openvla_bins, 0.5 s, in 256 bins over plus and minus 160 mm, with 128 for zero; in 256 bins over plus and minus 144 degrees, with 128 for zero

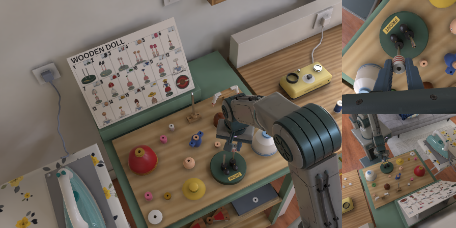R 210 108 1162, 11 56 82, -96 -16 23, 20. Camera 1201, -10 -56 -82

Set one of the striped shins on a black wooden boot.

132 151 161 128 128 128 35
